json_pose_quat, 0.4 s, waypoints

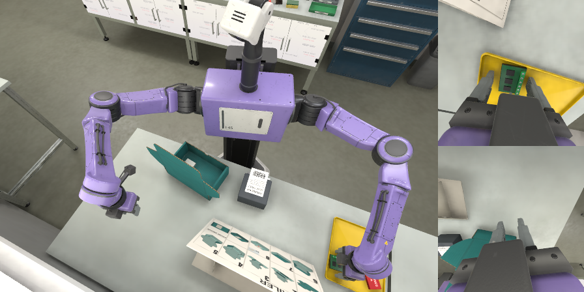R 516 -339 245, 0 -2 -100, 0 -100 2, 30. L 562 406 18, 0 0 -100, -99 13 0, 71. Base. Camera 661 -12 958, -50 -9 -86, -13 99 -2
{"right": {"position": [0.516, -0.339, 0.245], "rotation": [0.008, 1.000, -0.002, 0.001], "gripper": 0.030}, "left": {"position": [0.562, 0.406, 0.018], "rotation": [0.001, 0.658, -0.753, 0.000], "gripper": 0.071}, "base": [0.000, 0.000, 0.000]}

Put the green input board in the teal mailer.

{"left": {"rotation": [0.001, 0.657, -0.754, 0.000], "gripper": 0.055}}
